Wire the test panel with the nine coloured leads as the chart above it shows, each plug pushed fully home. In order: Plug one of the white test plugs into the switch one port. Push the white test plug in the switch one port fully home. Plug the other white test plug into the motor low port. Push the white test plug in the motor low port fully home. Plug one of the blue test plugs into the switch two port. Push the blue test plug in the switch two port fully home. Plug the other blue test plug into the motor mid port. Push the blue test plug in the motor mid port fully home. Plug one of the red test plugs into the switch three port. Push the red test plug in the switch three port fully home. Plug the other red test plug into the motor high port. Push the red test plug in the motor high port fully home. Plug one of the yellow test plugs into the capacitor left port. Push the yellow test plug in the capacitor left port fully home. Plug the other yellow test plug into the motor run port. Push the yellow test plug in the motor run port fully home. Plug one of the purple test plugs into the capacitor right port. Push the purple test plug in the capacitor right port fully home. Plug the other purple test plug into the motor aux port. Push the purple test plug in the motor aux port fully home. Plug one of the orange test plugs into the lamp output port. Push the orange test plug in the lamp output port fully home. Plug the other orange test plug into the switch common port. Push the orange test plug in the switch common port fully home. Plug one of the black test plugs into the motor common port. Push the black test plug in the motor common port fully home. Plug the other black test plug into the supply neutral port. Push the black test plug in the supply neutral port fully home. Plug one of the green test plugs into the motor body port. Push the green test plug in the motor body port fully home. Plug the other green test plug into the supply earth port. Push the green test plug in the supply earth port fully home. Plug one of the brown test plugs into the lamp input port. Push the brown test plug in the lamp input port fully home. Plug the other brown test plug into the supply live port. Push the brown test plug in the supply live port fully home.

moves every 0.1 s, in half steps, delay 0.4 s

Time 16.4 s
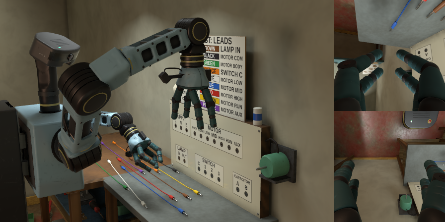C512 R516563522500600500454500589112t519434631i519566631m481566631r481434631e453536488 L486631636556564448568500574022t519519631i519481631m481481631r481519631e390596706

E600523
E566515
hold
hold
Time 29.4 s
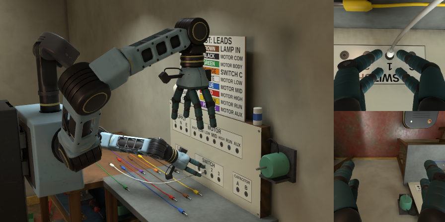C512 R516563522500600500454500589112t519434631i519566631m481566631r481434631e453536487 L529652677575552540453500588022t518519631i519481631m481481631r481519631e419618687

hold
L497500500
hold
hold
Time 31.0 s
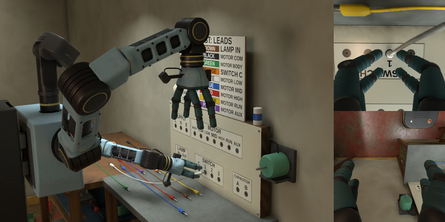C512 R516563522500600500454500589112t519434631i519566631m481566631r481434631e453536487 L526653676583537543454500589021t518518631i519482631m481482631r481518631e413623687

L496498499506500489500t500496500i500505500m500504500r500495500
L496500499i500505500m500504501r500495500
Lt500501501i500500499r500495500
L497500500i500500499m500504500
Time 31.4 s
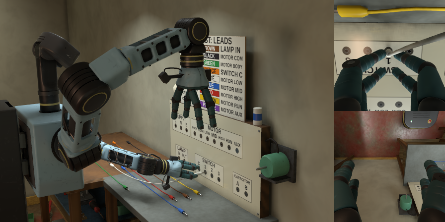C512 R516563522500600500454500589112t519434631i519566631m481566631r481434631e453536487 L525653676586527544454500589010t518513631i519488631m481487631r481512631e411625687

L499500502501500498500t500499499i500503499m500502499r500499499
Lt500489495i500518492m500516492r500485492
Lt500479489i500531482m500529482r500472481
L497498500t500474485i500538472m500535473r500465472
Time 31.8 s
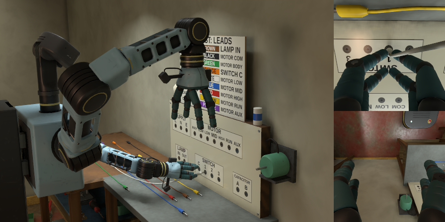C512 R516563522500600500454500589112t519434631i519566631m481566631r481434631e453536487 L524653675587522545454500589005t518511631i519490632m481491631r481506631e411626687

hold
Li500536473
L499498502
L503496502
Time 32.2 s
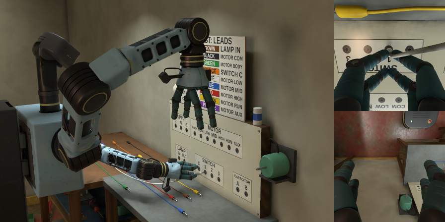C512 R516563522500600500454500589112t519434631i519566631m481566631r481434631e453536487 L525653675587521545454500589001t518510630i519493630m481494630r481504630e411626687

L509496504
L514496505
L517496508
L519498512
L519498512
L517496511
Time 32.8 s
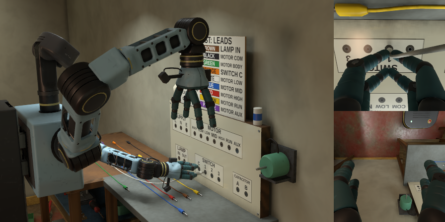C512 R515563522500600500454500589112t519434631i519566631m481566631r481434631e453536487 L525653675587521545454500589001t518510630i519493630m481494630r481504630e411626686

L520496513
L523498515
L525500517
L523500515
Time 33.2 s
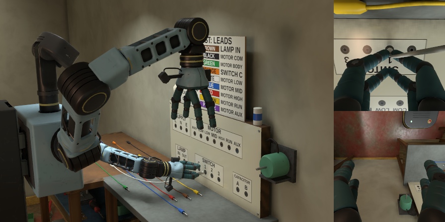C512 R515563521500600500454500589112t519434631i519566631m481566631r481434631e454536488 L527652676587521545454500589001t518510630i519493630m481494630r481504630e413626686

L517498513
hold
L512498511t500478488i500532477m500530478r500470477
L502498507t500490495i500517490m500515490r500486490
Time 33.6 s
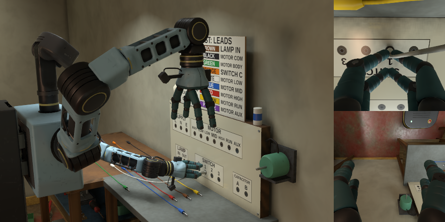C512 R515563522500600500454500589112t519434631i519566631m481566631r481434631e454536488 L530653677587522545454500589001t518510630i519493630m481494630r481504630e414625685

L498498503t500504500i500496499m500495499r500507499
L496498502t500509501i500489501m500487501r500515501
Lt500510502i500487501
Lt500508502i500489502
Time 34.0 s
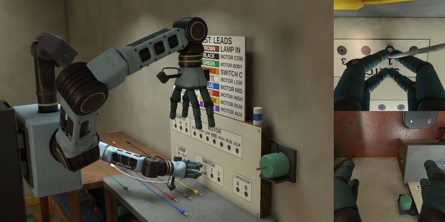C512 R515562521500600500454500589112t519434631i519566631m481566631r481434631e454536488 L530652677587522545454500589001t518510630i519493630m481494630r481504630e415625685

Lt500503501i500496501
Lt500500499
Lt500499499
hold
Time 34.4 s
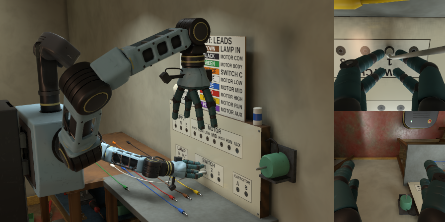C512 R516563522500600500454500589112t519434631i519566631m481566631r481434631e454536488 L530653678587521545454500589020t518519631i519482631m481484631r481516630e414625685

hold
L494498498
L486496495
L471488488496500505500
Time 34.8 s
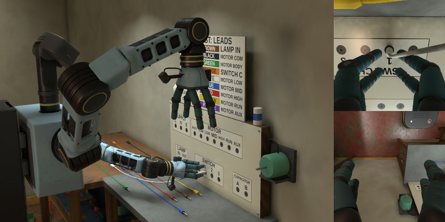C512 R516563522500600500454500589112t519434631i519566631m481566631r481434631e453536487 L530652678587521545454500589023t518519631i519480631m481481631r481519631e414626685

L456478482494500511500
L438468483489494517500
L420464492486488525500e473478532
L404470517485474523500e469478531
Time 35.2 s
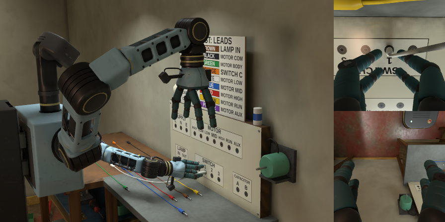C512 R516563522500600500454500589112t519434631i519566631m481566631r481434631e453536487 L528652677587521545454500589023t518519631i519480631m481481631r481519631e413626685

L394480547486458522500
L386490577488444516500
L383498597489434514500
L382502609489430512500
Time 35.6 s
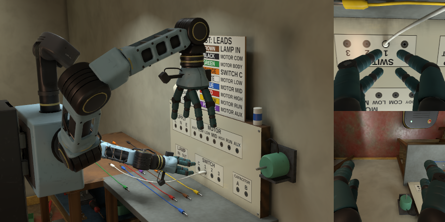C512 R516563522500600500454500589112t519434631i519566631m481566631r481434631e453536487 L518648675582532547450500587023t518519631i519480632m481481631r481519631e409624689

L381504613490428510500
L380504615490426507500e463490515
L379504616490426507500e464484518
L379504616488424506500
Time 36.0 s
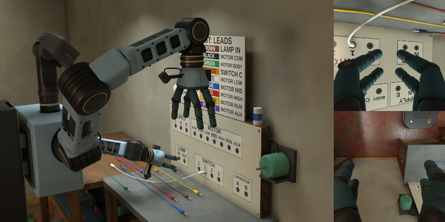C512 R516563522500600500454500589112t519434631i519566631m481566631r481434631e453536487 L499646687562544566427501568023t518519631i519480632m481481631r481519631e402622693

L379502616488426503500
L379502616488426503500
L376504617487426500500
L376504617487426500500
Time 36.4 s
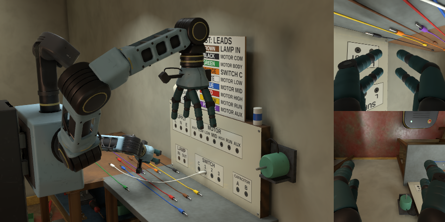C512 R516563522500600500454500589112t519434631i519566631m481566631r481434631e453536487 L479647707530551581406500534023t518519631i519480632m481481631r481519631e395620696

L377504615487426497500
L383508610488430499500
L392514601490438497500
L412526582492452497500
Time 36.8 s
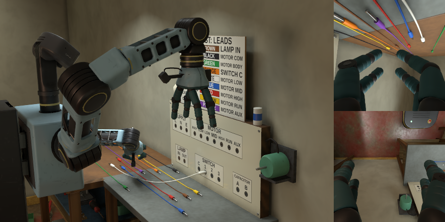C512 R516563522500600500454500589112t519434631i519566631m481566631r481434631e453536487 L459648726495557582400501494023t518519631i519480632m481481631r481519631e388617699

L437536560495468496500
L460536535498482499500
L478530519
L491518508
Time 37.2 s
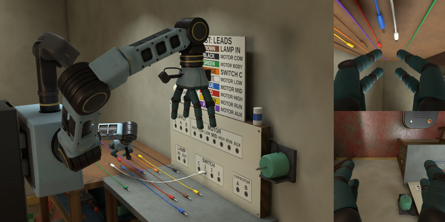C512 R516563522500600500454500589112t519434631i519566631m481566631r481434631e453536487 L440650743467563570410500457023t518519631i519480632m481481631r481519631e382614700

hold
L497502500
hold
hold
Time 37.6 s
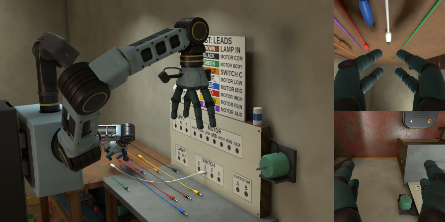C512 R516563522500600500454500589112t519434631i519566631m481566631r481434631e453536487 L433656750460564565415500448023t518519631i519480632m481481631r481519631e380614700

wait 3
L500500497
hold
hold
L500498497
hold
hold
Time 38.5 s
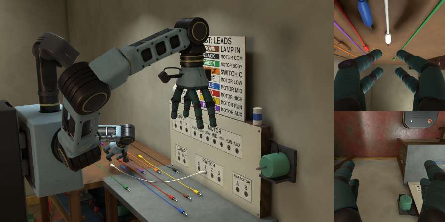C512 R516563522500600500454500589112t519434631i519566631m481566631r481434631e453536488 L433657750460564566415500448023t518519631i519480632m481481631r481519631e380614700

hold
L496508505
L493518510e499496502
L491532516
L488540519
L489542517498502499500
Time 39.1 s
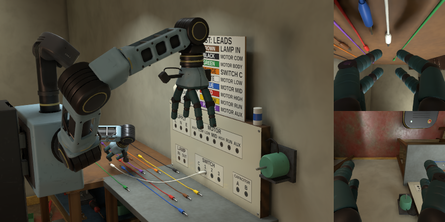C512 R516563522500600500454500589112t519434631i519566631m481566631r481434631e453536487 L433657749460564566415500448023t518519631i519480632m481481631r481519631e380614700

L492538514t500496500i500504499m500503500r500497500
L494528508t500497499i500506498m500505499r500496499
L496518502t500497500i500504499m500503500r500497500
Lt500498500i500505499m500504499r500496499
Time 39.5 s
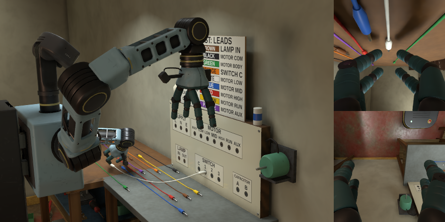C512 R516563522500600500454500589112t519434631i519566631m481566631r481434631e453536487 L432662752459564565415500448023t518519631i519480632m481481631r481519631e380614700

L498504499t500499501i500500501m500500501r500500501
Lt500498499i500504499m500505499r500496499
Lt500494498i500510497m500510497r500491497
Lt500491496i500515494m500515494r500486494
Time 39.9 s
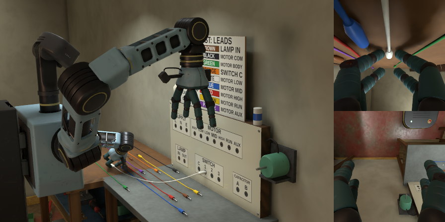C512 R516563522500600500454500589112t519434631i519566631m481566631r481434631e453536487 L431667754460564566414500448015t518516630i519485630m481485631r481516630e380616700

Li500514495
L497498498t500493498r500493497
L497490498
L497478498
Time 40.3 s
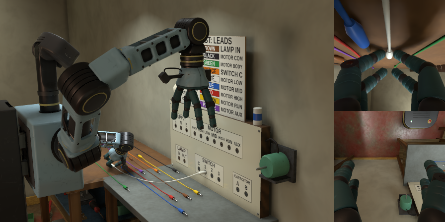C512 R516563522500600500454500589112t519434631i519566631m481566631r481434631e453536488 L431667754461564566414500448009t518513630i519487630m481491629r481510629e380616699

L498466499t500495498i500510496m500504498r500495498
L498458499t500498499i500505498m500500501r500500501
L498458499t500498500i500504499m500499501r500501501
L498464499
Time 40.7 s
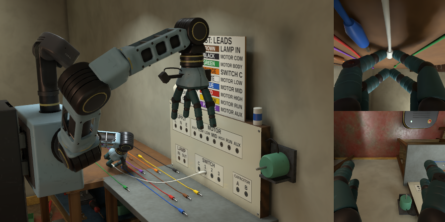C512 R516563522500600500454500589112t519434631i519566631m481566631r481434631e453536488 L431666754461564566414500448007t518512630i519489630m481494628r481507628e380616700

L498474499
L497484500t500496499i500505499m500501500r500499500
hold
hold
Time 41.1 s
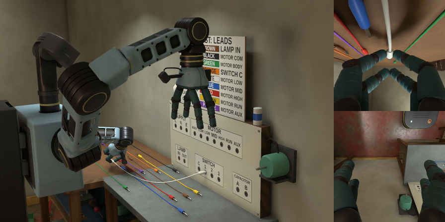C512 R516563522500600500454500589112t519434631i519566631m481566631r481434631e453536488 L431660754461564566414500449009t518513630i519488630m481493629r481508629e379614700

Li500507498m500502500r500498500
hold
hold
L510492487500506500500
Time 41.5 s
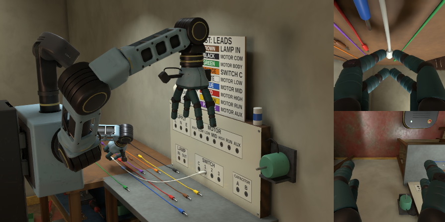C512 R516563522500600500454500589112t519434631i519566631m481566631r481434631e453536488 L431658754460564565414500448008t518512630i519488631m481493629r481508629e379612701

L522486474500512500500
L544474453500526500500
L562464432500536500500
L578454414500546500500
L588450401500552500500t500495498i500508497m500503498r500497498
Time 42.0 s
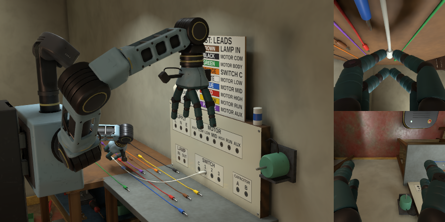C512 R516563522500600500454500589112t519434631i519566631m481566631r481434631e453536487 L432657753461564566414500450008t518512631i519488631m481493630r481508629e379612701

L593448398500554500500t500494498i500509496m500505497r500495498
L596446394500556500500t500493497i500511495m500506497r500494497
L597446396500556500500t500492497i500512495m500507497r500493497
L597446396500556500500i500513494m500508496r500492496e551504496
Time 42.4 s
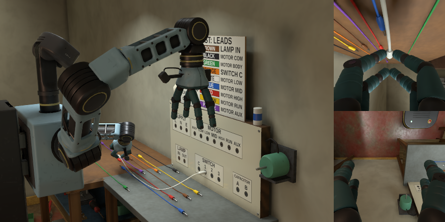C512 R516563522500600500454500589112t519434631i519566631m481566631r481434631e453536488 L443651742476564573405500469008t518512631i519488631m481493630r481508629e379612701

L596446394500556500500t500491497i500514494m500509496r500491496
L596446394498556499500
L596446394498556499500
L596446394500558500500
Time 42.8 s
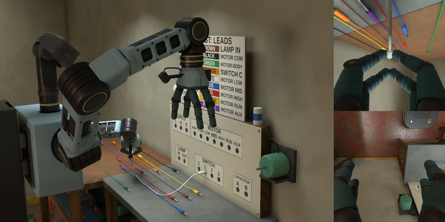C512 R516563522500600500454500589112t519434631i519566631m481566631r481434631e453536488 L460642725500564577400500500007t518512630i519489631m481494629r481507629e384614700

L596444394500558500500
L597444396500558500500
L597446396498556499500
L597446396498556499500
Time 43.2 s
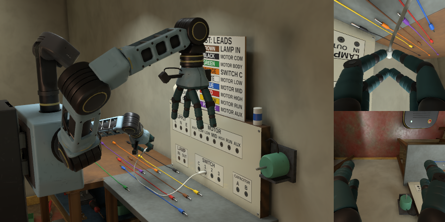C512 R516563522500600500454500589112t519434631i519566631m481566631r481434631e453536487 L476634708524565573405500531006t518511631i519489631m481495629r481506629e394615699

L596446394498558499500
L594446396500558497500
L592448402500554497500
L587454416500550497500
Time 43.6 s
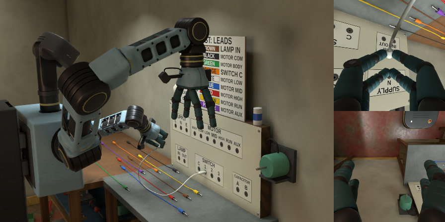C512 R516563522500600500454500589112t519434631i519566631m481566631r481434631e453536487 L493625690545565561420499560006t518511631i519489631m481495629r481506629e406614696

L579468439498538499500
L568482467498526499500
L558496494498516499500
L547504511
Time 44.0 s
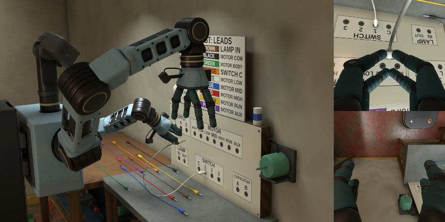C512 R516563522500600500454500589112t519434631i519566631m481566631r481434631e453536487 L510616673562565544442499581006t518511631i519489631m481495629r481506629e418612691

L533506515
L522506514
L511504508
Lt500495498i500509496m500504498r500496498
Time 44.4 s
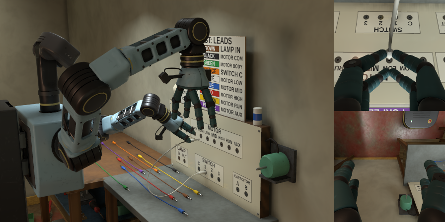C512 R516563522500600500454500589112t519434631i519566631m481566631r481434631e453536487 L522614668567565535455500589006t518511631i519489631m481495629r481506629e426609687

L499500502501500498500t500497499i500506498m500501500r500499500
hold
hold
hold
